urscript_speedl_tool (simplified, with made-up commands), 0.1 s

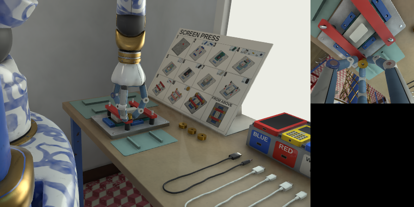R -60 300 714, -1 100 2, 77 2 -64, 26, tips 0 -21 146, 17 11 147, -18 11 146. Base. Camera 359, 2 35 94, 100 -6 0

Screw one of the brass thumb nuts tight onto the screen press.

speedl(in_tool([0.000, 0.000, 0.000, 0.02, -0.04, -2.14]), a=5)
rq_move(205)
set_thumb([0.000, 0.000, 0.000])
set_index([0.000, 0.000, 0.000])
set_middle([0.000, 0.000, 0.000])
set_base([0.000, 0.000, 0.00])
